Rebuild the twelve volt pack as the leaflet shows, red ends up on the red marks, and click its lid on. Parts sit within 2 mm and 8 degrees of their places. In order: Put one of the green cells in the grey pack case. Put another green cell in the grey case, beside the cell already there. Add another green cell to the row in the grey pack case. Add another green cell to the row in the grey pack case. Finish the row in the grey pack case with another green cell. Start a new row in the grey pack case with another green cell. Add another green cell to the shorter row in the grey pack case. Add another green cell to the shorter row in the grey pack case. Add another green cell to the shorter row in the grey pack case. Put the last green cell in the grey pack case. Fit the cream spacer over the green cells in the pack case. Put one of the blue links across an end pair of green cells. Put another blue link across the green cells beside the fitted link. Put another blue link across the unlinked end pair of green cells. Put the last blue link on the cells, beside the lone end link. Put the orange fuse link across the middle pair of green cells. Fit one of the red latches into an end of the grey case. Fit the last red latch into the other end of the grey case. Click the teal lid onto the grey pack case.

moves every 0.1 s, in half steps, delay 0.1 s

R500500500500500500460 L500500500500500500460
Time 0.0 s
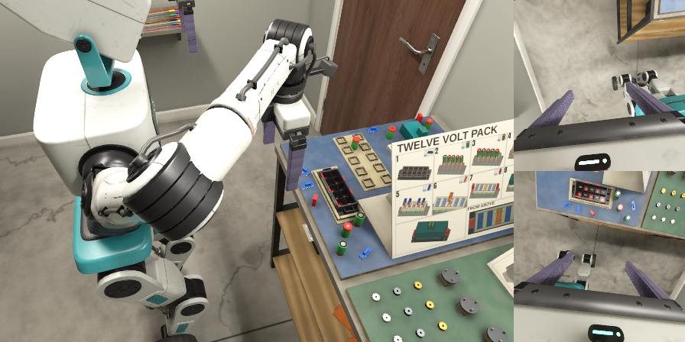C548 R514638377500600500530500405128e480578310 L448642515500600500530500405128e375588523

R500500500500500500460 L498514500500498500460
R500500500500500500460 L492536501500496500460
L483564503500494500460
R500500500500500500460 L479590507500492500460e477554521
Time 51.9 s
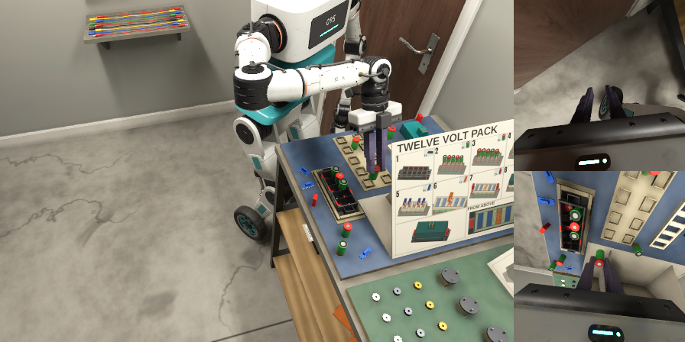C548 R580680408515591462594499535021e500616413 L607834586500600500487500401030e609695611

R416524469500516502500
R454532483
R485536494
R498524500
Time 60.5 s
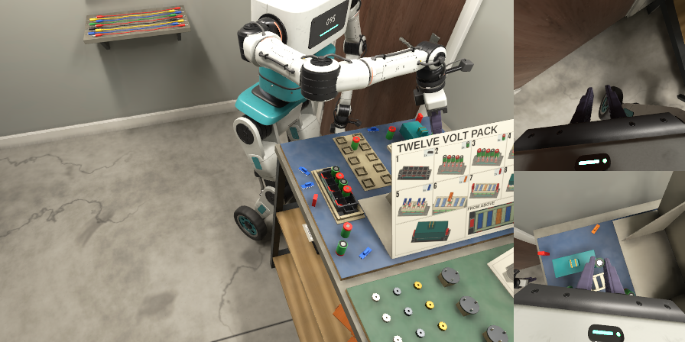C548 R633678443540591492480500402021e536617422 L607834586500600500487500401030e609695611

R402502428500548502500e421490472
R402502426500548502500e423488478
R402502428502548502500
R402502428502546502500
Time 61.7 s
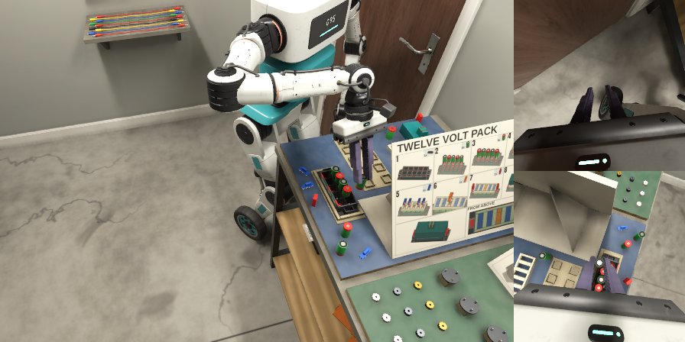C548 R571680399518591464410501457021e484619415 L607834586500600500487500401030e610695611

R491536493
R500520500500500500500
hold
R500500502
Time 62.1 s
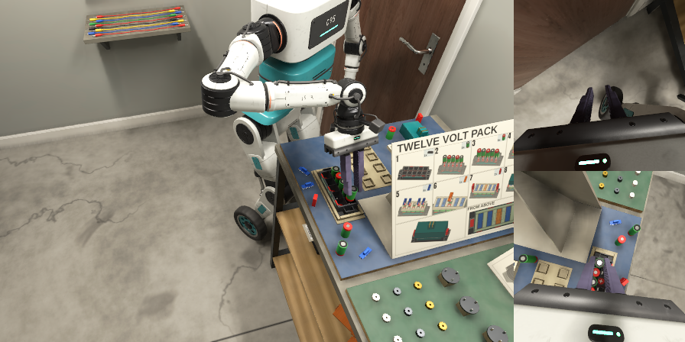C548 R567687397515592463408500461021e482622415 L607834586500600500487500401030e610695611

hold
hold
R500502500
R502504500
R502508500
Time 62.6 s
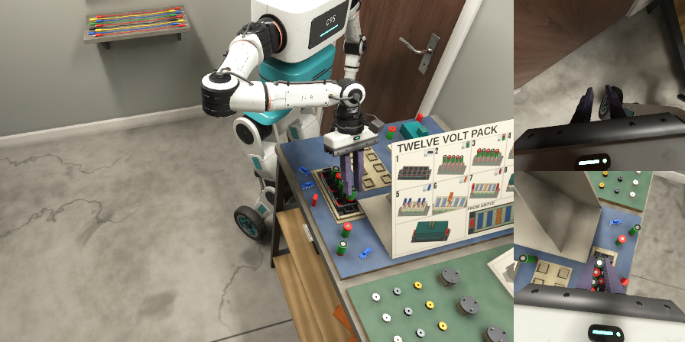C548 R567688397516592463408500461021e482622415 L607834586500600500487500401030e610695611

R500510500
R500510500
R500510500
R500510500
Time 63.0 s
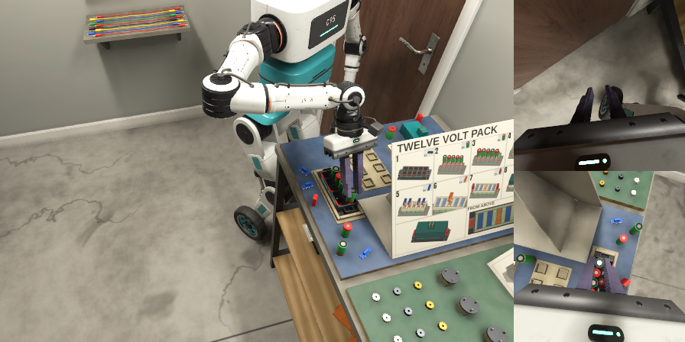C548 R567690397516592463408500461021e482623415 L607834586500600500487500401030e610695611

R500510502
R500510502
R500510500
R500510500
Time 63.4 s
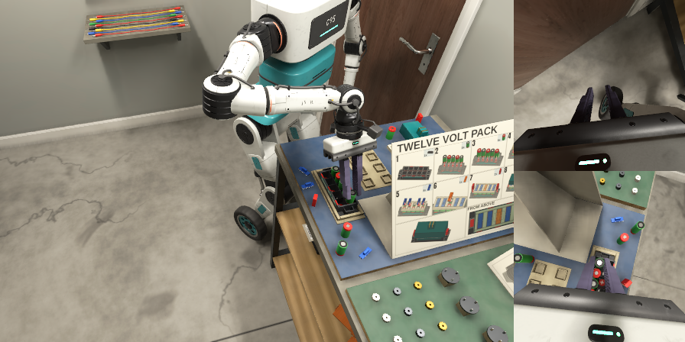C548 R567692397516591463408500461021e482623415 L607834586500600500487500401030e610695611

R500510500
R500510500
R500510500
hold
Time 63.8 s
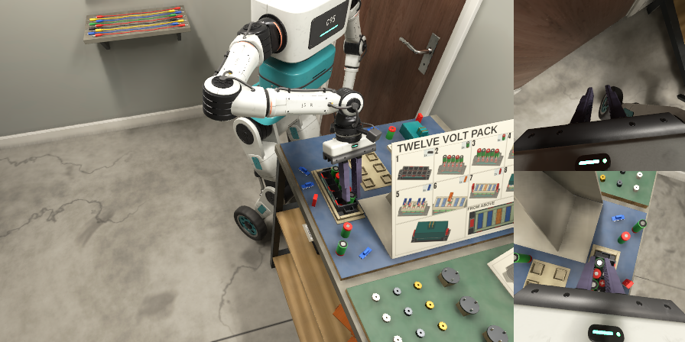C548 R567694397516592463408500461021e482624414 L607834586500600500487500401030e610695611

hold
R498502502500500500510
R498502502500500500504
R500502500
hold
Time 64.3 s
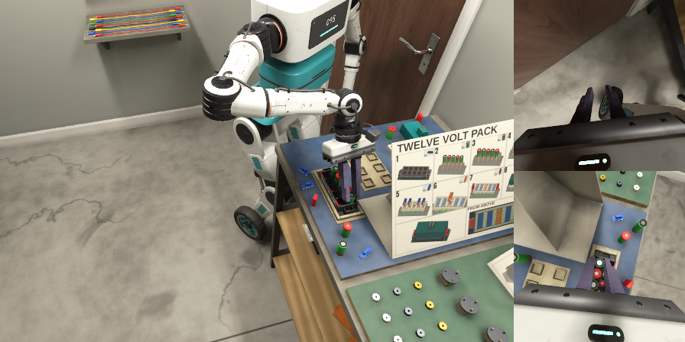C548 R567694397516591462408500461021e482624414 L607834586500600500487500401030e610695611

hold
R500500500
hold
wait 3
R500480500
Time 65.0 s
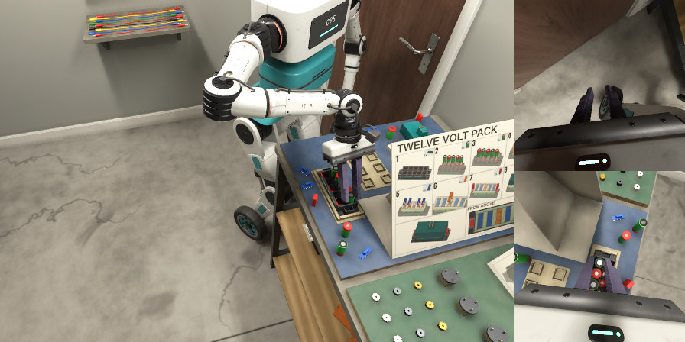C548 R567695397516591463408500461025e482625414 L607834586500600500487500401030e610695611

R499462496502498500500
R495458479511486506500
R488466460520472513507
R484486445527458518500
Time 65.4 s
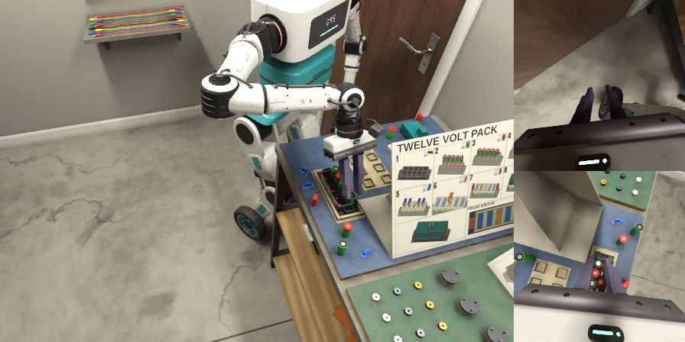C548 R566689395516593466410500457025e481623415 L607834586500600500487500401030e610695611

R482504436531452521500e529490494
R480514436529454523500
R481514442521460521500
R484518457514472516500
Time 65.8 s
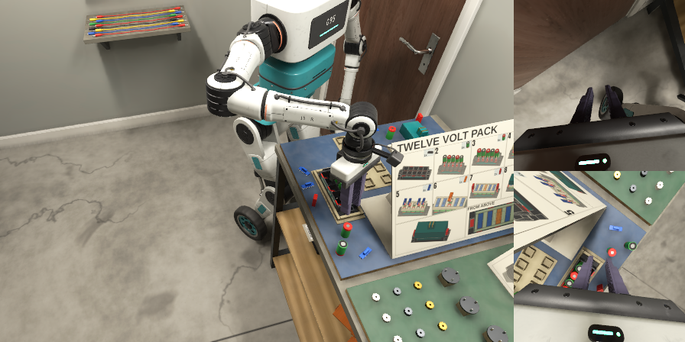C548 R562688382508599492428501430032e486621414 L607834586500600500487500401030e610695611

R489516470506484511500
R495510483501492506500
R499504494
hold
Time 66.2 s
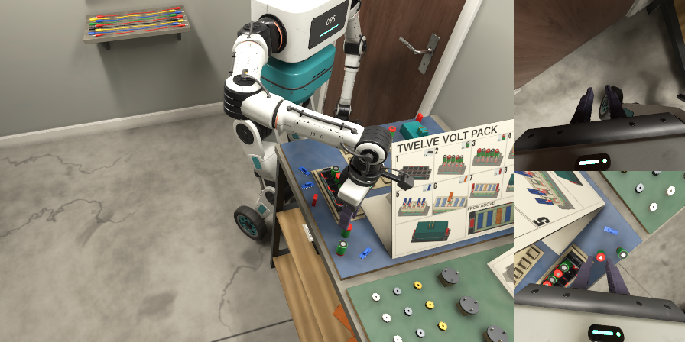C548 R560691376500600501439501421032e495622413 L607834586500600500487500401030e610695611

hold
R498514500
R496528499498500500500
R496532499
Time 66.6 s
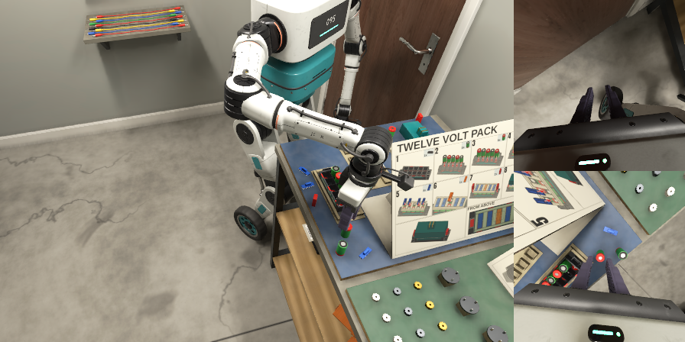C548 R560692376500600500439500421032e494623413 L607834586500600500487500401030e610695611

R498526498
R500516500
hold
hold
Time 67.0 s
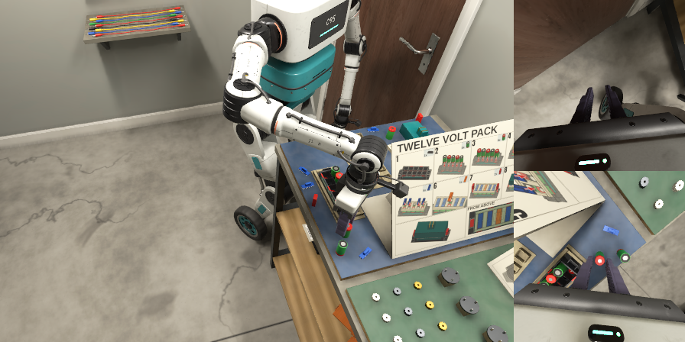C548 R559698376500600500439500420032e494625412 L607834586500600500487500401030e609695611

R500498500500500500468
hold
hold
hold
hold
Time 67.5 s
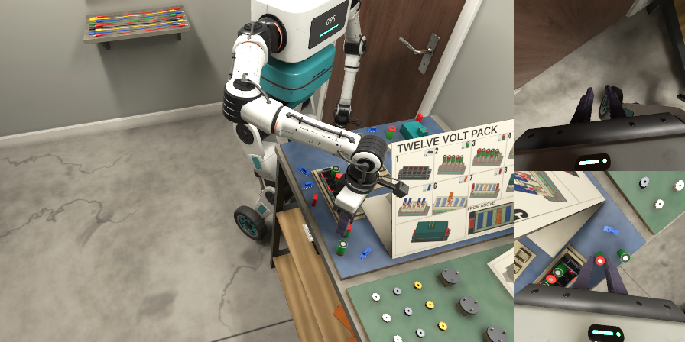C548 R559698376500600499439499420022e494625412 L607834586500600500487500401030e609695611

hold
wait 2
R500482500
R500460502500498500500
R500436512500496500500
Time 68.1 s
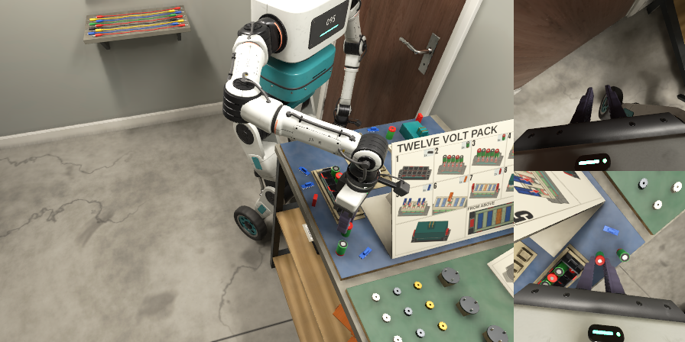C548 R559695376500600499440499420021e494624412 L607834586500600500487500401030e609695611

R499426530500492500500e487472504
R496442564500488500500e473474506
R494472590502484500500
R495500584502488500500
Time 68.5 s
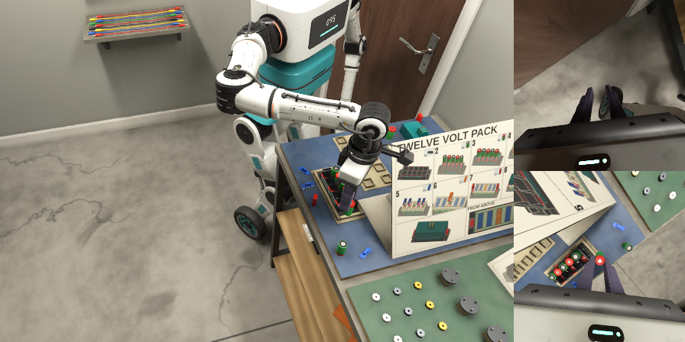C548 R559682386500600499445499416021e490619413 L607834586500600500487500401030e610695611

R498522564502492500500
R498532536
R500532512
R500520500
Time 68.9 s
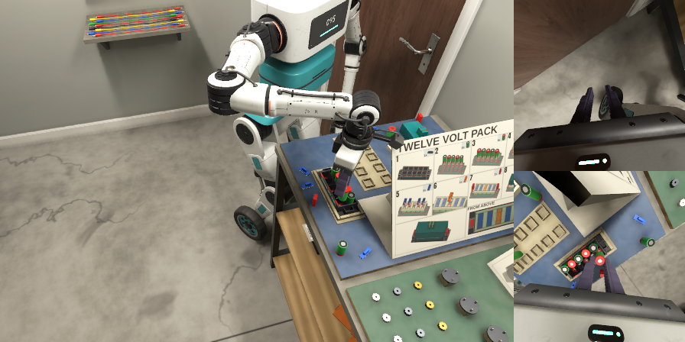C548 R558687397500600499450499413021e485620414 L607834586500600500487500401030e610695611

hold
R500500500
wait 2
R500502500
R502506500502500500500
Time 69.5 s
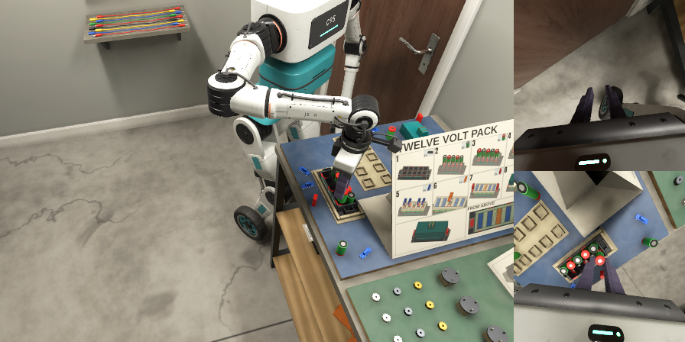C548 R559688397500600500450500413021e485621414 L607834586500600500487500401030e610695611

R502508500
R500510500
R500510500
R500510500
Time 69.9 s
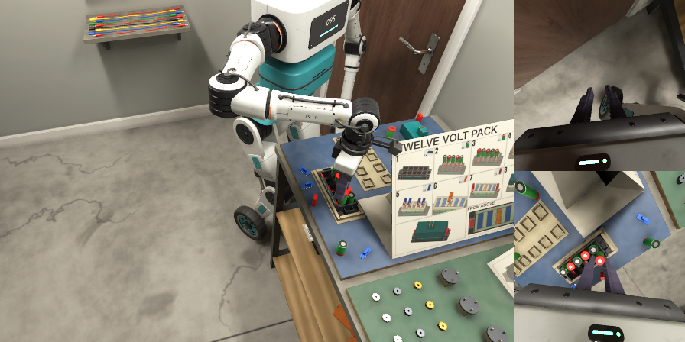C548 R559690397500600500450500413021e486622414 L607834586500600500487500401030e610695611

R500510500
R500510500
R500510500
R500510500
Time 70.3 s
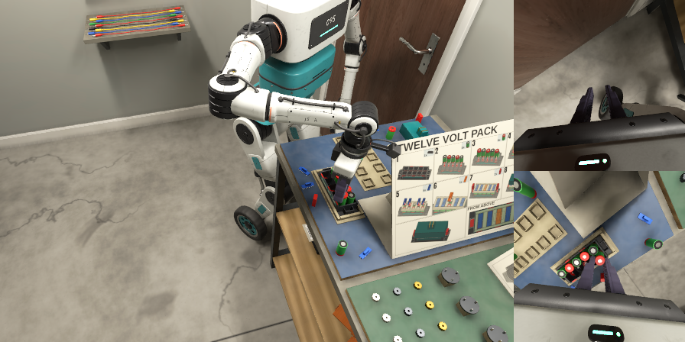C548 R559692397500600500450500413021e486623414 L607834586500600500487500401030e610695611

R500510500
R500510500
R500510500
R500510502
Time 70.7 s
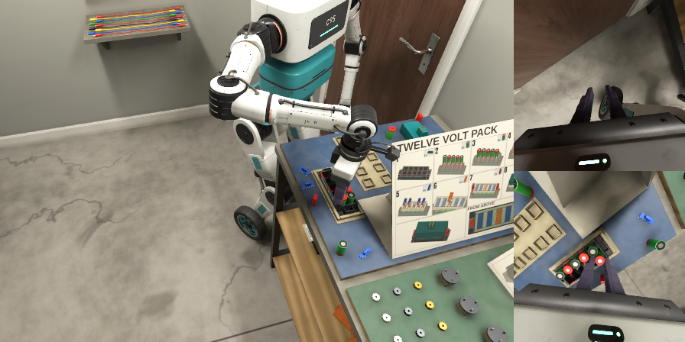C548 R559695397500600500450500413021e486623414 L607834586500600500487500401030e610695611

hold
hold
hold
R500502500500500500510
R500502500500500500504
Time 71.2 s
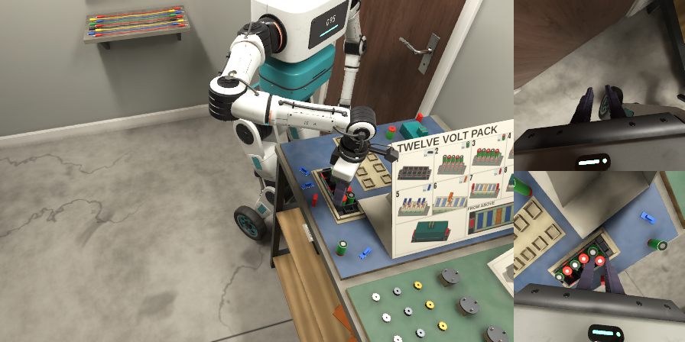C548 R559696397500600500450500413021e486624414 L607834586500600500487500401030e610695611

hold
hold
hold
R500500500
